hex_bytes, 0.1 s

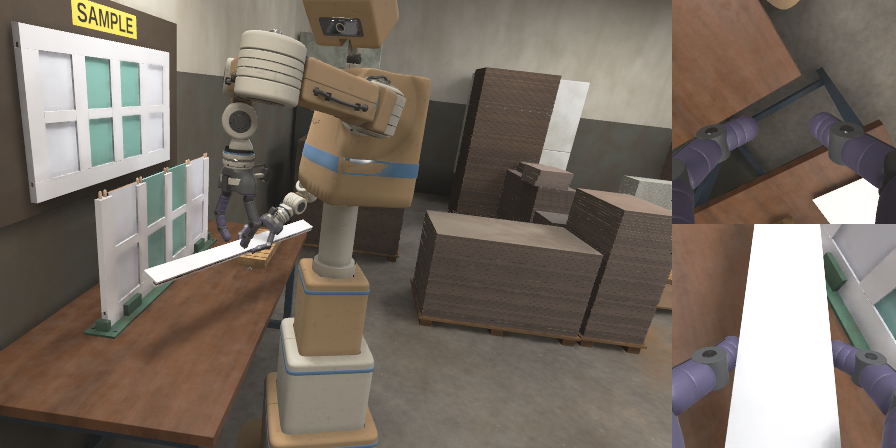R -244 540 1367, -59 53 -61, -81 -36 47, 47, tips 0 -31 145, 0 32 146. L -172 311 818, 0 100 0, 84 0 -55, 32, tips 0 24 146, 0 -24 146. Base. Camera 1453, 3 30 95, 99 -11 0

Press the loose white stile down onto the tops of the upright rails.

800800800800800800BE5800800800800800800800800800800800800C08800800800800800800801800726
